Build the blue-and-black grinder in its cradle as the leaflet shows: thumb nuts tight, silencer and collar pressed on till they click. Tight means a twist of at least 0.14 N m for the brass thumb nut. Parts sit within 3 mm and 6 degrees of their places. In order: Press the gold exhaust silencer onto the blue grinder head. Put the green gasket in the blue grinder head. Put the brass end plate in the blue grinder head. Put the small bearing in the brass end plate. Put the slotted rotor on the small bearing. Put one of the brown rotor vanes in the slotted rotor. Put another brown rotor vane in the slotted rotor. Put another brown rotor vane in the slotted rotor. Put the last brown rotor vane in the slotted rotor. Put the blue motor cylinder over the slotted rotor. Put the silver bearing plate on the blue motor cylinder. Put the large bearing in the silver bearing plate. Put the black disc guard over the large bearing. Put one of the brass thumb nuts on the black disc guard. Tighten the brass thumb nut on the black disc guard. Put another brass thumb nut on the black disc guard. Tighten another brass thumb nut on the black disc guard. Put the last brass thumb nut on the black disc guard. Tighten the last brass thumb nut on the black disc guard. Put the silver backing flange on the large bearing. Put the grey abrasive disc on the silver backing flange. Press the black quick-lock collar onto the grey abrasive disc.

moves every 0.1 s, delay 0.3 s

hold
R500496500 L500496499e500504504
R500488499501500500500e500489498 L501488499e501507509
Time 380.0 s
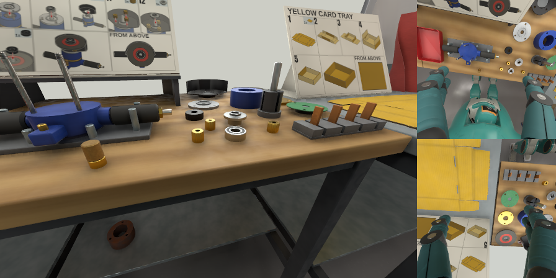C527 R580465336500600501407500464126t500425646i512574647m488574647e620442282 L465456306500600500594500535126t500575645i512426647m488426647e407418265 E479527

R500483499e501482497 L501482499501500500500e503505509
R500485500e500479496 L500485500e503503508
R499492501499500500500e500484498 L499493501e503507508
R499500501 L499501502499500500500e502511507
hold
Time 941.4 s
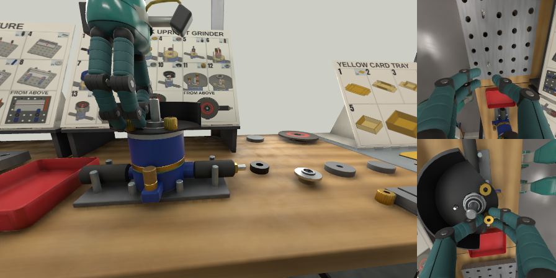C516 R471504301500600495503495400011t500487643i512512645m488517646e545454306 L376486281500600500507500600019t500519645i512482646m488482647e360442210 E494516

R500491500500497500500t500502500i500498499
R499496500500483500500t500501500i500501500
R498499499500468500500t500498501i500503501e494500499
R499500499500462500500t500497501i500504501
R499500499500461500500i500503501
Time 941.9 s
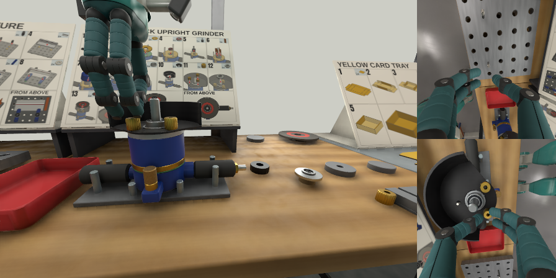C516 R471500301500600495508495400012t500486644i512512645m488517646e545452306 L376486281500600500507500600019t500519645i512482646m488482647e360442210 E494516

R499501498500460500500t500498501i500502501
R499500498500462500500
R500500499500477500500i500501501
R500500500500492500500t500499500e501498500
hold
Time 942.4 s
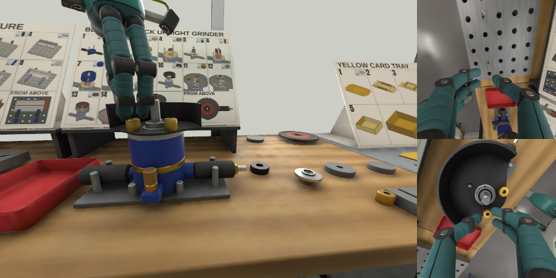C516 R470501300503600496566495425016t500483645i512516646m488517646e541454306 L376487281500600500507500600019t500519645i512482646m488482647e360442210 E494516

hold
hold
hold
R500504500
R500509499
R500511499
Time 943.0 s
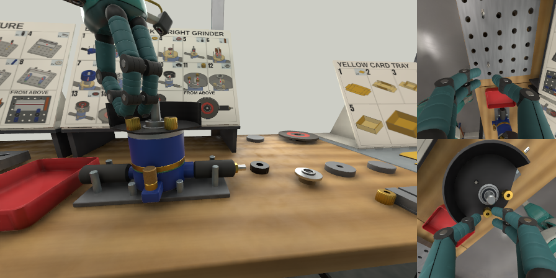C516 R470500300504600497581495441018t500482645i512517647m488517646e541454306 L376486281500600500507500600019t500519645i512482646m488482647e360442210 E494516

R500510500
hold
hold
Rt500499501
hold
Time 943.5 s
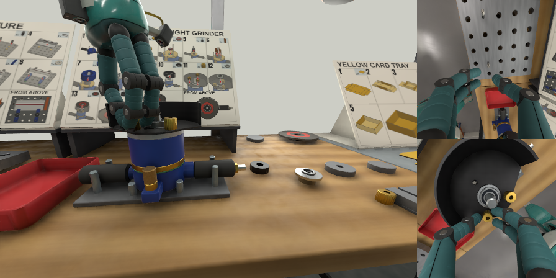C516 R470504300504600497580495441018t500482645i512517647m488517646e541456306 L376486281500600500507500600019t500519645i512482646m488482647e360442210 E494516

Rt500498501i500491500m500491501
Rt500513498i500489499m500488498
Rt500521493m500488498
Ri500485496
Rt500516493i500484494m500492497
Rt500514493i500483494m500488495
Rm500485493
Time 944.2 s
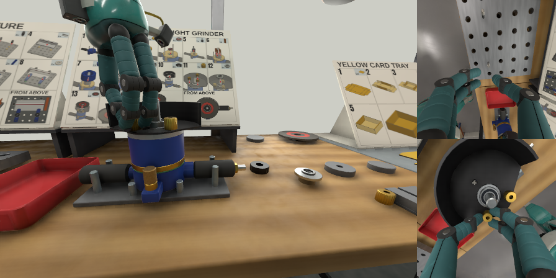C516 R470504300504600497580495441007t500487645i512514648m488509646e541456306 L376486281500600500507500600019t500519645i512482646m488482647e360442210 E494516

Rm500483491
Rm500483491
Rm500487492
hold
Rm500510505
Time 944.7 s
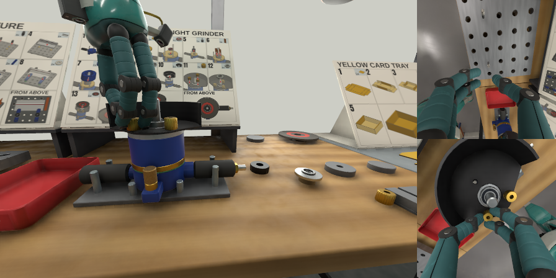C516 R470504300505600497580495441002t500488645i512513648m488500642e541456306 L376486281500600500507500600019t500519645i512482646m488482647e360442210 E494516

hold
R501502500500501500500
R501503500500509500500m500517508
R501503500500517500500m500518508
R501503500500521500500m500518508
R502503500500522500500
R502503500500522500500e504497500
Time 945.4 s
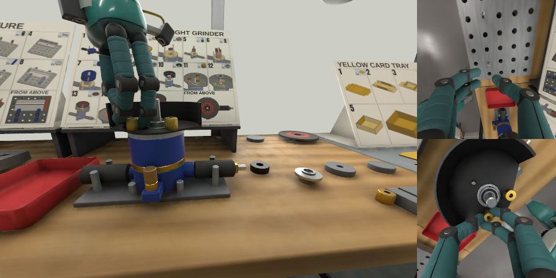C516 R470504300504600497574495433000t500489645i512514649m488496640e541456306 L376486281500600500507500600019t500519645i512482646m488482647e360442210 E494516

R502503500500520500500
R502503500500513500500
hold
hold
hold
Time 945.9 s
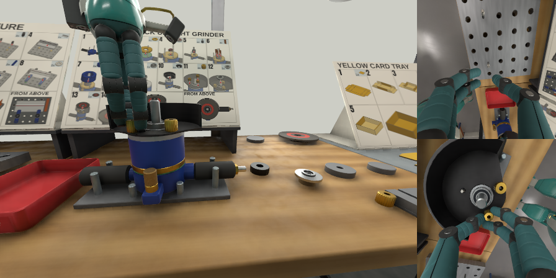C516 R470504301502600496545495411001t500490645i512515649m488500642e542455306 L376487281500600500507500600019t500519645i512482646m488482647e360442210 E494516

R502504500500512499500
R503504500500523499500
R503504500500528500500
R503504500500526500500
R502504500499516499500
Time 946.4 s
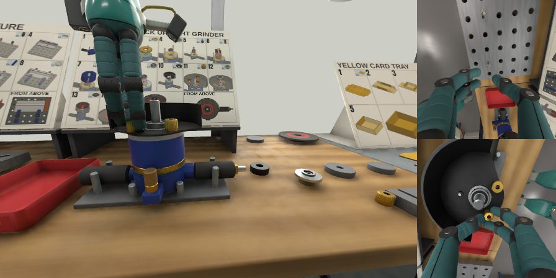C516 R470504301502600495533495406001t500490644i512515649m488501642e543455306 L376487281500600500507500600019t500519645i512482646m488482647e360442210 E494516

R502504499499506499500
R501504498500502500500
hold
hold
Rt500509496i500487495m500499500
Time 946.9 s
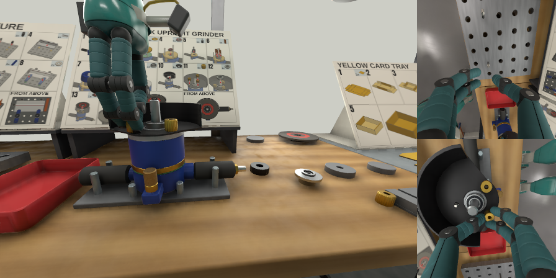C516 R470504301500600495504495400003t500490644i512515649m488505644e544455306 L376487281500600500507500600019t500519645i512482646m488482647e360442210 E494516

Rt500503499i500495499m500499500
Rt500499500i500501500m500501500
R501502499t500498500i500502500m500504501
R501498499t500497500i500504500m500506501
R502493500t500497500i500505500m500508501
R502490500t500495500i500504498m500512502
R501491500500497500500i500501498m500512502e500491499
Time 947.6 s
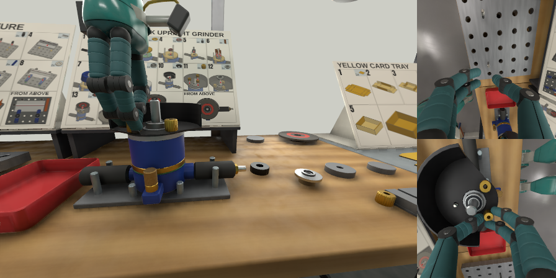C516 R470504301500600495503495400006t500487645i512517649m488504643e544455306 L376487281500600500507500600019t500519645i512482646m488482647e360442210 E494516

R500495499500483500500i500498498m500508502
R499498499500469500500t500499501m500503501
R498499499500462500500
R498500499500460500500
R499501498500460500500i500499500e494500499
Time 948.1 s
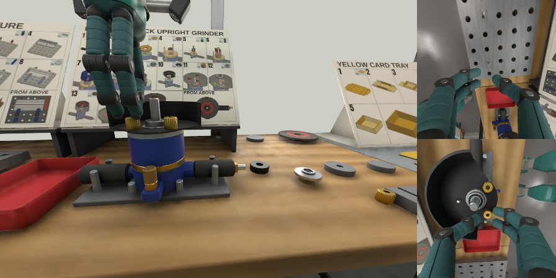C516 R471500301501600495514495401019t500482645i512519647m488517646e544452306 L376486281500600500507500600019t500519645i512482646m488482647e360442210 E494516

R499501498500463500500
R500500499500477500500
R500500500500492500500
hold
R500500500500500500500
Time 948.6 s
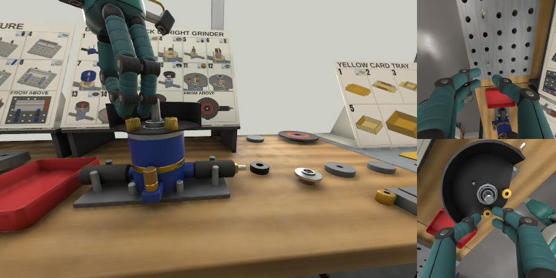C516 R470500300504600497578495438018t500482646i512517647m488517646e541454305 L376486281500600500507500600019t500519645i512482646m488482647e360442210 E494516

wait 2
R501505501
R501509501
R501511501
R500509500
R500506500
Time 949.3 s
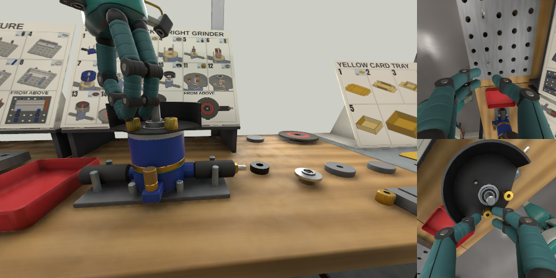C516 R470501300504600497580495441018t500482646i512517647m488517646e541454306 L376486281500600500507500600019t500519645i512482646m488482647e360442210 E494516

hold
Rt500499500
hold
Rt500503501i500495500m500497501
Rt500504501m500496501
Ri500495500
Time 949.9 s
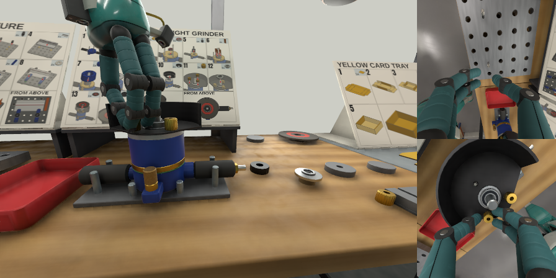C516 R470504301504600497580495441017t500483645i512517647m488517646e541456306 L376486281500600500507500600019t500519645i512482646m488482647e360442210 E494516

Rt500505500i500494500m500494500
Rt500505500i500499500m500493500
Rt500502499i500498499m500498499
R500503500t500511495i500490496m500492496
Rt500520489i500482492m500484492
